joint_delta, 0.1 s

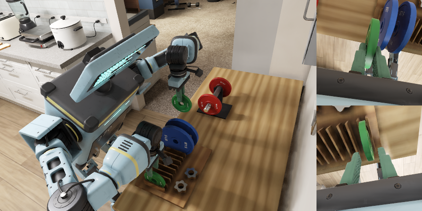R joints 132 32 -93 121 -77 89 -90, 387 -96 136, -9 -1 -100, -1 -100 1, 32. L joints 142 51 -77 126 -63 105 -99, 371 207 270, 0 0 -100, 0 -100 0, 13. Torso joints 329. Base. Camera 769 -509 884, -47 63 -62, 85 51 -13

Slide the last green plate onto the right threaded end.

R497498498499495498501500 L502499501498502501501487 B500500500
